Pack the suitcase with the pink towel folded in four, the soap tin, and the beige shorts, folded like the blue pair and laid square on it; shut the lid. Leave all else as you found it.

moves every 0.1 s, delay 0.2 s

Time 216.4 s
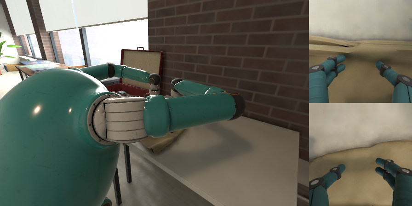C522 R529607428499600500430500428069t500456645i512542647m488543646e560547360 L500610459501600499570500572069t500544645i512457647m488457647e431541485

R500503500 L500503500
R500504500 L500503500
R500504500 L500503500
R500503500 L500504500
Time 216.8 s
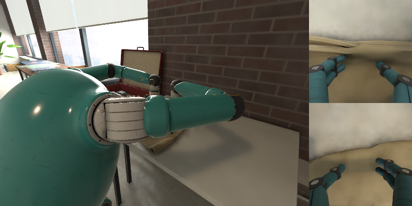C522 R529609428499600500430500428069t500456645i512542647m488543646e560548360 L500611459500600499570500572069t500544645i512457647m488457647e431542485

R500503500 L500504500
R500504500 L501504500
R500504500 L501504500
R500504500 L500504500
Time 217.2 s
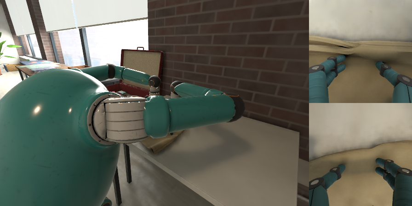C522 R529610428499600500430500428069t500456645i512542647m488543646e560549360 L500613459501600499570500572069t500544645i512457647m488457647e431543485

R500504500
hold
Lt500501500
Lm500501500
L500504500501500500500
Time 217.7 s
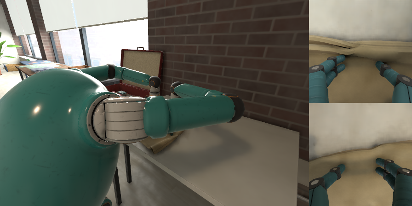C522 R529611428499600500430500428069t500456645i512543646m488543646e560549360 L500613459500600499570500572070t500544645i512457647m488457647e431543485

Ri500501501 Li500499500
hold
Rm500501501
R500504500t500504500i500496500m500496500 Lt500496500i500504500m500505500
Rt500505500i500495500m500495500 Lt500495500i500505500
Rt500505500 L500503500
R500503500t500505500i500495500m500495500 Lt500495500i500505500m500505500
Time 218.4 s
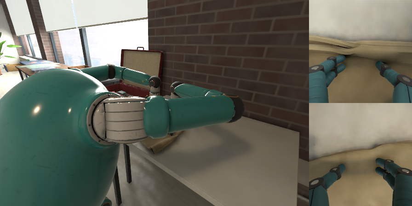C522 R529611428499600500430500428067t500458645i512542646m488542646e560549360 L500613459500600500570500572067t500542645i512458646m488458646e431543485

Rt500505500i500495500m500495500 Lt500495500i500505500m500505500
Rt500505500i500495500m500495500 L500504501t500495500i500505500m500505500
Rt500505500i500495500m500495500 Lt500495500
Rt500505500i500495500m500495500 Lt500495500i500505500m500505500
R501504500t500505500i500495500m500495500 Lt500495500
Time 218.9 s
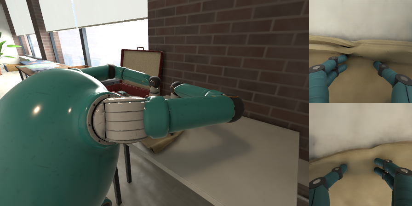C522 R529611428499600500430500428058t500463645i512538646m488538646e560549360 L500613459500600499570500572058t500536645i512462646m488461646e431543485

Rt500505500i500495500m500495500 Lt500495500i500505501m500505501
Rt500505500m500495500 Lt500495500
Rt500505500i500495500m500495500 Lt500495500i500505501m500505501
Rt500505500i500501500m500500501 Lt500495500i500505500m500505500
Rt500505500i500501500m500501500 Lt500495500i500505500m500505500
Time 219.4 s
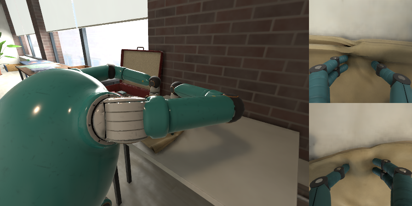C522 R529611428499600500430500428051t500467646i512535646m488535646e560549360 L500613459500600499570500572051t500532646i512464647m488464647e431543485

Rt500505500 L500504501t500495500i500505500m500505500
R500504500t500506500 L500503501t500494500i500505500m500505500
Lt500494500i500505500m500505500
Rt500506499 L500504501t500494500i500505500m500505500
Rt500506499 Lt500494500i500505500m500505500
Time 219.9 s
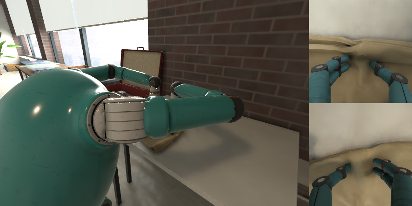C522 R529611428499600501430500428048t500471646i512536646m488536646e560549360 L500613459500600499570500572043t500527646i512468647m488467647e431543485

Lt500494500i500505500m500505500
Rt500505500 Lt500493499i500505500m500505500
Rt500505500 Lt500493499i500506500m500505500
L500504501t500493499m500505500
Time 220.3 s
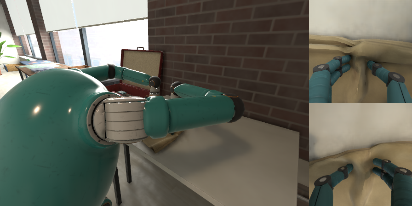C522 R529611428500600501430500428043t500475645i512536646m488536646e560549360 L500613459500600500570500572035t500522646i512471647m488470647e431543485

Rt500505500 Lt500494500i500506500m500505500
Rt500505500 Lt500494500i500506500m500505500
Rt500505500 Lt500494500i500506500m500505500
R500503500t500505500 Lt500493500i500506500m500505500
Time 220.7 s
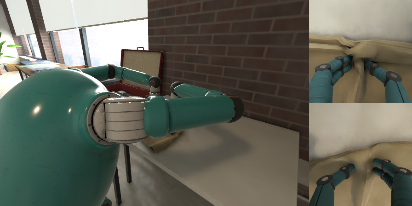C522 R529611428500600501430500428039t500479646i512536646m488536646e560549360 L500613459500600500570500572026t500517646i512474647m488473647e431543485

Rt500505500 L500503501t500493500i500506500m500505500
Rt500505500 Lt500493499i500506500m500506500
Rt500505499 Lt500492499i500507500m500506500
Rt500506499 Lt500492499i500507499m500506500
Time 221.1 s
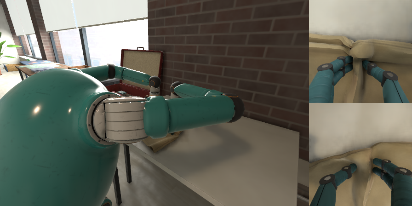C522 R529611428500600501430500428035t500484646i512536646m488536646e560549360 L500613459500600500570500572017t500511647i512478647m488477647e431543485

Rt500505500 Lt500493499i500508499m500506499
Rt500504500 L499503500t500499499i500503499m500507499
Rt500504500 Lm500507499
Rt500505500
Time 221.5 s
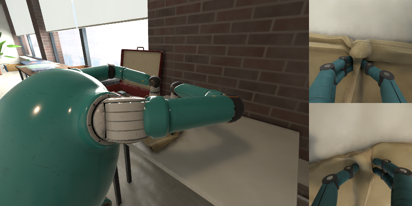C522 R529611428500600501430500428030t500489645i512536646m488536646e560549360 L500613459500600500570500572009t500507647i512481648m488480647e431542485

Rt500505500 L500503501m500507499
Rt500505500 Lt500497499m500502499
Rt500505499 Lt500491496i500507498m500507498
Lt500483491i500513495m500513495
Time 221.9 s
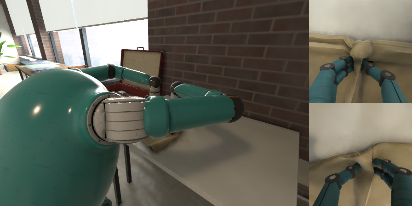C522 R529611428500600501430500428026t500493646i512536646m488536646e560549360 L500613459500600500570500572009t500508646i512481647m488483647e431543485

Rt500507497i500494500m500494500 Lt500477486i500519492m500519492
Rt500513492i500488498m500487498 Li500518493
Rt500519488i500481497m500481496 Lt500479488
Rt500517489i500482496m500483496
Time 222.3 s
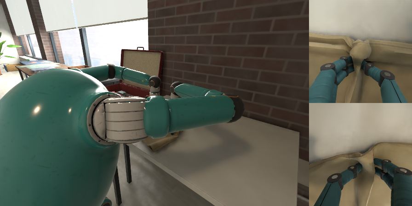C522 R529611428499600501430500428020t500497644i512535646m488534646e560549360 L500613459500600500570500572004t500505645i512484646m488485646e431543485

Rt500513493m500486497
Ri500488498
Rt500510495m500487497
Rt500511495
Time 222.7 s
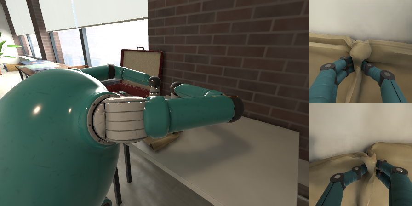C522 R529611428499600500430500428002t500507639i512526645m488527646e560549360 L500613459500600500570500572004t500505645i512484646m488485646e431543485

Rt500511494i500487497m500485496
R500502499i500486496m500484496
R500502499
hold
R500501499
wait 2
Rt500512492
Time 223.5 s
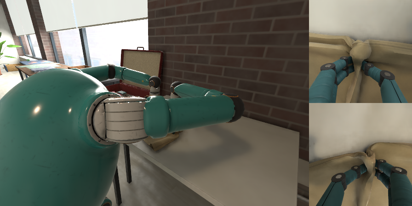C522 R529611428499600501430500428002t500507641i512525645m488527646e560549360 L500613459500600500570500572004t500505645i512484646m488485646e431543485

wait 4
R501491500 L500492500
R501481500 L499481500
R501475501500501499500 L499475500i500516494
R501475501i500486496 L499475500
R502475501 L500476500
